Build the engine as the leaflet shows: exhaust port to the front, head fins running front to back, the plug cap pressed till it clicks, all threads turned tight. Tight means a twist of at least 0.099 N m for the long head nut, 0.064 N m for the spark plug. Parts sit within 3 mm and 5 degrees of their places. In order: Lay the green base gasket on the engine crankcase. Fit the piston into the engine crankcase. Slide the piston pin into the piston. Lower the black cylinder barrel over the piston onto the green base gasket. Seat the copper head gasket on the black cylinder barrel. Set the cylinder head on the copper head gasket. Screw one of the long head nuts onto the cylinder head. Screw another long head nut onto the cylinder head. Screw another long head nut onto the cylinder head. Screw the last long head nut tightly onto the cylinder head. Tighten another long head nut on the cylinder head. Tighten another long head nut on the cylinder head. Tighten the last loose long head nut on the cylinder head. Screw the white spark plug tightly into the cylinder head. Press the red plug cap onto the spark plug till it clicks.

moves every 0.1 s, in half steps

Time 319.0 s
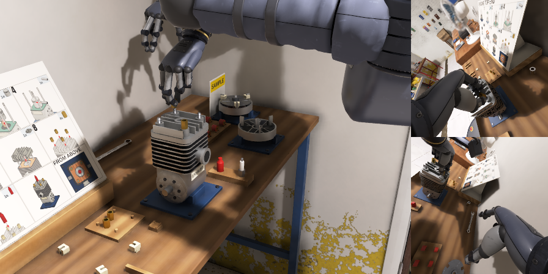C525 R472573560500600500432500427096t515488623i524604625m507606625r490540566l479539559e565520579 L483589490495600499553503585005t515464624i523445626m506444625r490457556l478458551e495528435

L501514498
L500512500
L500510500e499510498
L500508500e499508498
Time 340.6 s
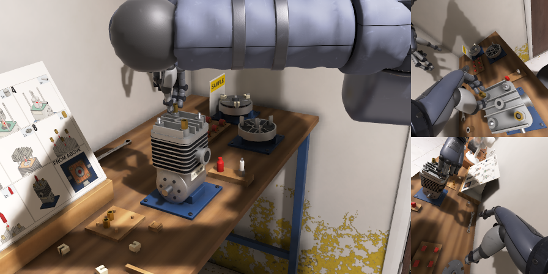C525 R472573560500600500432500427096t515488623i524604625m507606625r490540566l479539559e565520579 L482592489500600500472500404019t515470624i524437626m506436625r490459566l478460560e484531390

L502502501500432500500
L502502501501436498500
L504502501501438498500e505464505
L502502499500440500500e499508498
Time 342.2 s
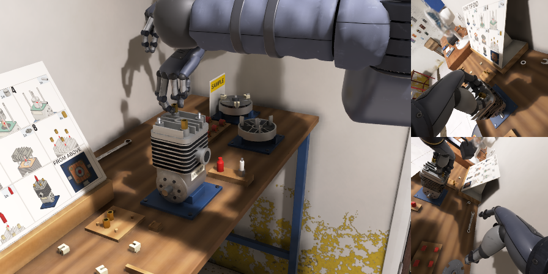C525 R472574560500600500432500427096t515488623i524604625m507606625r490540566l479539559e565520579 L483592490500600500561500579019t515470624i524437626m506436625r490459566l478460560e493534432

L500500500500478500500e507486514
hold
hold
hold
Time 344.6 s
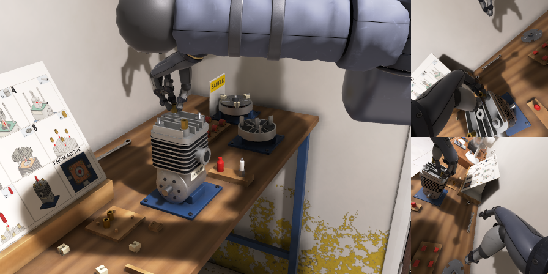C525 R472573560500600500432500427096t515488623i524604625m507606625r490540566l479539559e565520579 L483592490500600499580499440005t516464624i524445626m506443625r490459558l479459553e484529397

L497502497502596499500r499499498
L496502499500586500500
L496502499502576501500
L496502499502570499500
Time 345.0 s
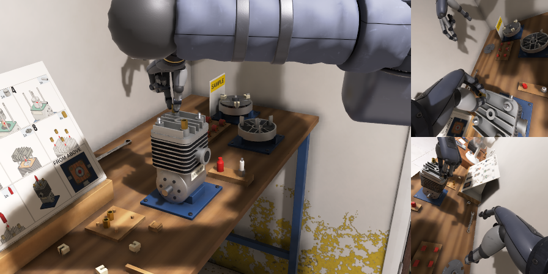C525 R472573560500600500432500427096t515488623i524604625m507606625r490540566l479539559e565520579 L483592490499600499527500404005t516463624i524445626m506442625r490458556l478459551e484528388

L494502498501568498500
L496502501501570498500e497528510
L496502501501570498500
L496502501501574498500e499534535
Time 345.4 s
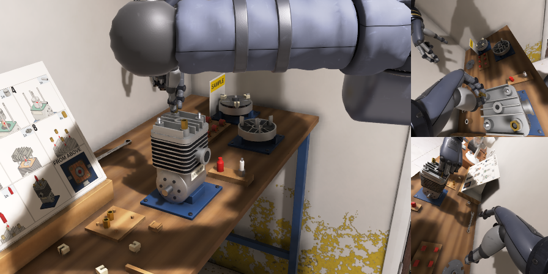C525 R472573560500600500432500427096t515488623i524604625m507606625r490540566l479539559e565520579 L482592490499600500476500403005t516463624i524444626m506442625r490458556l478459551e484535389

L496502501499586498500
L496502501499598498500
L497502503501608498500e510514602
L497502503501614498500
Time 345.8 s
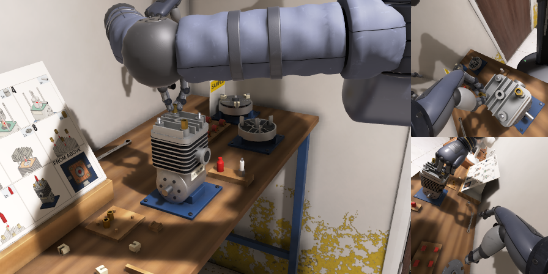C525 R472573560500600500432500427096t515488623i524604625m507606625r490540566l479539559e565520579 L482592490499600500418500442005t516463624i524444626m506442625r490458556l478459551e485541405

L498502501498616499500
L499502502498614499500e540480629
L499502502498614499500t501489496m499508497r500499500
L501502502498610499500
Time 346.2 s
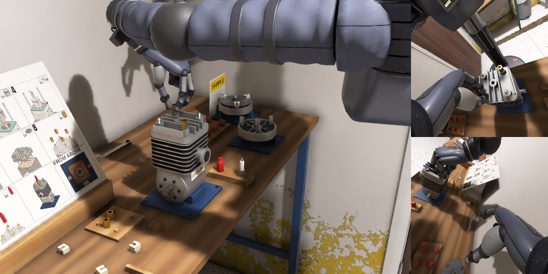C525 R472573560500600500432500427096t515488623i524604625m507606625r490540566l479539559e565520579 L482592490500600501403499524005t515463624i524444626m506442625r490458556l478459551e493539430

L502502501498572499500
L500500500498528499500
hold
L500502500
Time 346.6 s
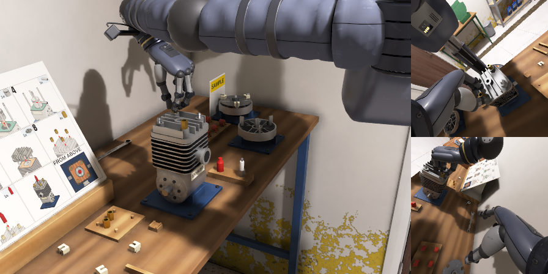C525 R472573560500600500432500427096t515488623i524604625m507606625r490540566l479539559e565520579 L482592490500600500416500554005t516463624i524445626m506443625r490457556l478459551e497538438

hold
Lt500492498i498506498m500504498
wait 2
Li499506498
hold
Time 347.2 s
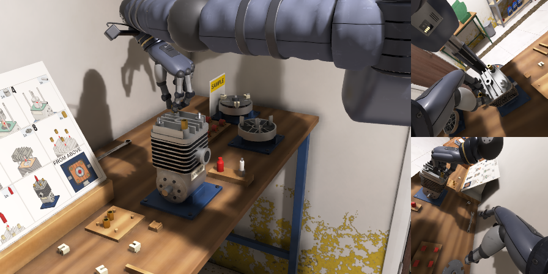C525 R472573560500600500432500427096t515488623i524604625m507606625r490540566l479539559e565520579 L482592490500600500415500553005t515464625i524444626m506442625r490457556l478459551e497538438

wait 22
Lt501492497
Lt500497499i499502499m500502499
Lt500501500i500499500m500499500
Lt500502500i500498500m500498500
Lt500503500i500497500m500497500
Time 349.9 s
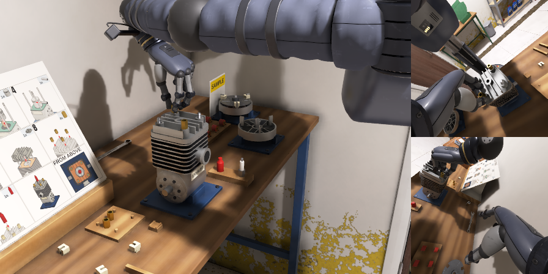C525 R472573560500600500432500427096t515488623i524604625m507606625r490540566l479539559e565520579 L482592490500600500415500553008t515465625i525443626m506441625r490457556l478459551e497538438

Lt500504500i500496500m500496500
Lt500505500i500493500m500495500r500502502l500501502
Lt500503500i500495500m500498500r500501504l500501503
Li499497500
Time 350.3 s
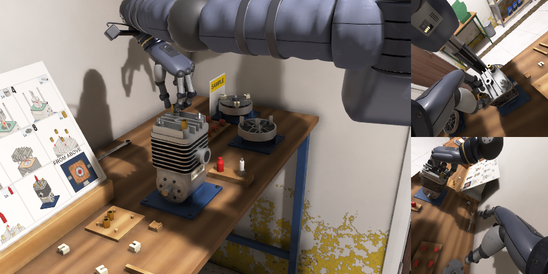C525 R472573560500600500432500427096t515488623i524604625m507606625r490540566l479539559e565520579 L482592490500600500415500553019t515470625i524437626m506436625r490459558l478459553e497538438

Lm501500500r500501506l501502504
Lr500501505
L500502500500466500500r500501505l501501503e485492477
L498502499500420500500r500500502
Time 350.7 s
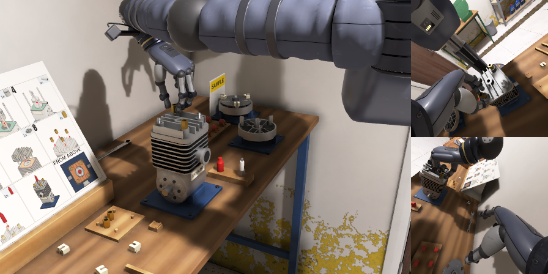C525 R472574560500600500432500427096t515488623i524604625m507606625r490540566l479539559e565520579 L482592490500600500411500545019t515470625i524436626m507436625r490460564l479461557e496538437

L497502497500392500500r500500502l500500502
L497502495500386500500r500500501e452506379
L499500496500384500500
L503500497502382499500
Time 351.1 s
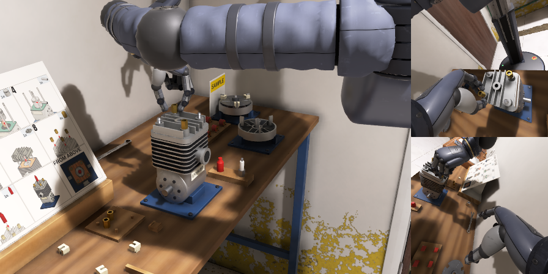C525 R472574560500600500432500427096t515488623i524604625m507606625r490540566l479539559e565520579 L481592490499600499406499466019t515470625i524436626m507436625r490460566l478461559e487540414

L504500499502384499500e481486379
Re500494500 L502500499502388499500
L502500499502400501500e495444420
L502502499502418501500
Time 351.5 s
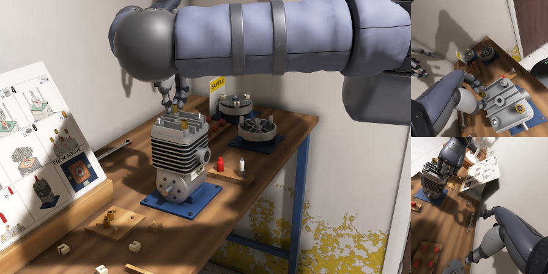C525 R472574560500600500432500427096t515488623i524604625m507606625r490540566l479539559e565520579 L482592489500600499460499408019t515470625i524436626m507436625r490460566l478461559e484535392

L502498501504428501500e503428472
L502504501502432499500
L502502501501436498500
L502502499500438500500e505464505
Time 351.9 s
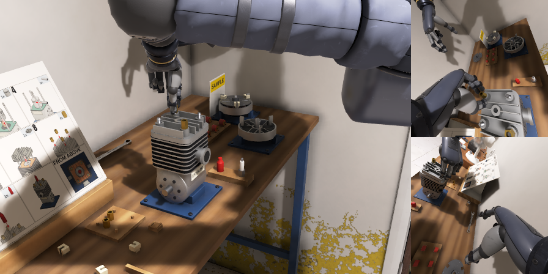C525 R472573560500600500432500427096t515488623i524604625m507606625r490540566l479539559e565520579 L482592490500600500509500400019t515470625i524436626m507436625r490460566l478461559e485520390

L504502499500440500500e498514499
L502502501500432500500e493556496
L498502501500412500500e493580519
L498502501500396500500
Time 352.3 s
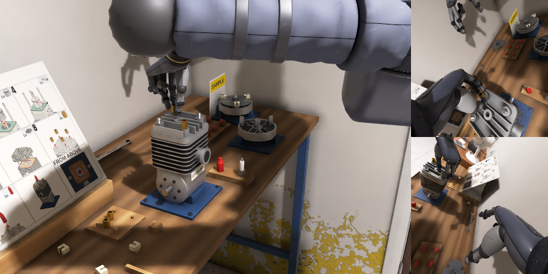C525 R472573560500600500432500427096t515488623i524604625m507606625r490540566l479539559e565520579 L483592489500600499558499419019t515470625i524436626m507436625r490460566l478461559e484530391

L499502502500390500500
L501502502499386502500
L501502502499384502500e515500607
L501502502498384501500e522498610
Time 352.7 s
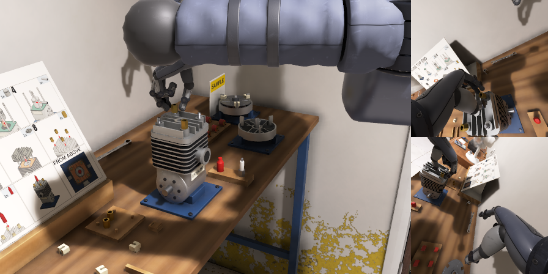C525 R472573560500600500432500427096t515488623i524604625m507606625r490540566l479539559e565520579 L483592490500600501599500489019t515470625i524436626m507436625r490460566l478461559e486535409

L500502500498384499500e527498600
L502504501498384499500e531500591
L500502500498384499500e534492588
L501500502498398499500e531478570
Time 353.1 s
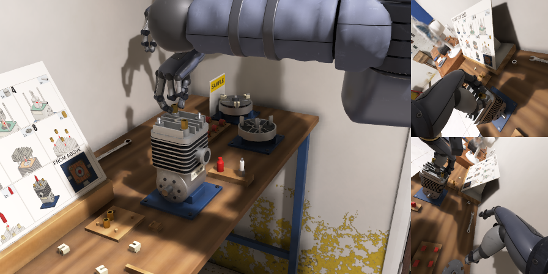C525 R472573560500600500432500427096t515488623i524604625m507606625r490540566l479539559e565520579 L482592490500600500573500568019t515470625i524436626m507436625r490460566l478461559e492535429

L500500500498442499500
L501500498500482500500
hold
hold
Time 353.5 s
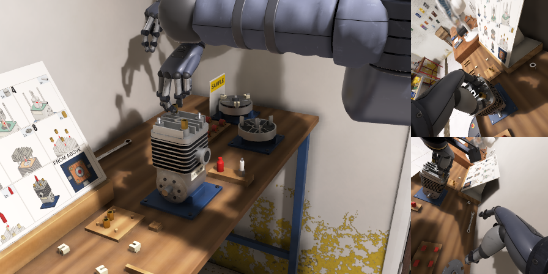C525 R472574560500600500432500427096t515488623i524604625m507606625r490540566l479539559e565520579 L483592490500600500553500585019t515470625i524436626m507436625r490460566l478461559e494534433

hold
hold
hold
L500502500t500494500i500506500m500505500
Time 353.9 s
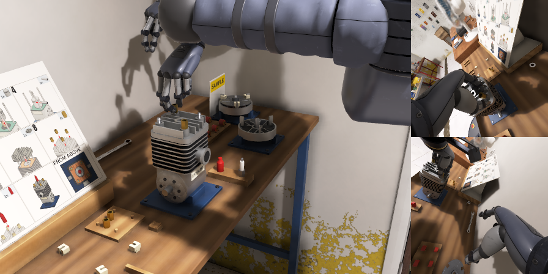C525 R472574560500600500432500427096t515488623i524604625m507606625r490540566l479539559e565520579 L483592490500600500553500585019t515470625i524436626m507436625r490460566l478461559e494534433

hold
Lt500494500i500507499m500505500
Lt500499499i500507499m500505500
Li500503499m500505500
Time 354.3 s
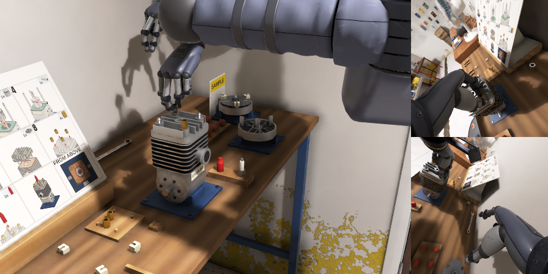C525 R472573560500600500432500427096t515488623i524604625m507606625r490540566l479539559e565520579 L483592490500600500553500585009t515466625i524443626m507442625r490460566l478461559e494534433

Lt500497499i500501499m500500499
Lt501491498i499502499m499501498r500500499
Lt501487497i499504499m499503498r500500497l501499498
L500502500500510500500t501489497
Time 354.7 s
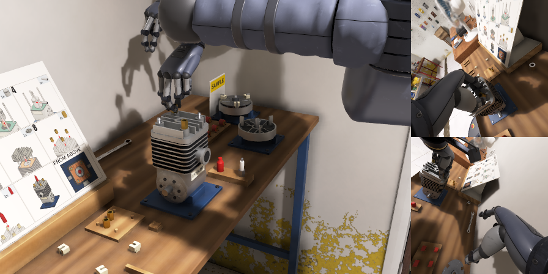C525 R472573560500600500432500427096t515488623i524604625m507606625r490540566l479539559e565520579 L483592490500600500553500585007t515464624i524443626m506443625r490460565l479461559e494534434

L499502498500552500500i499505498r500500497l501499497
L499502496500592500500i499505498r500500497e472486443
L499502496500610500500t501492498r500500497l500500498
L497502497500614500500t500491497m500503498r500500497l500500498
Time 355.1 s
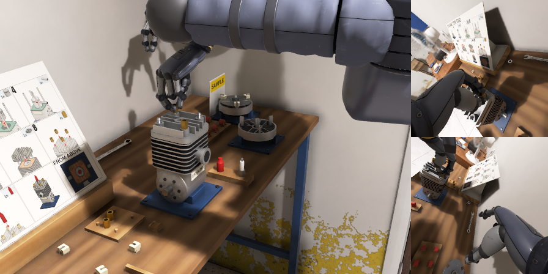C525 R473573560500600500432500427096t515488623i524604625m507606625r490540566l479539559e565519579 L483592490500600500591500542005t516463624i524444625m506444625r490460561l479460555e490531423

L497502497500616500500t499489496i498505498m500504498r500500497l500500498e471490401
L497502497500616500500t499488496i498506498l500499498
L497502497500614500500r500499497l500499498
L496502499502612501500l500499498e491486402
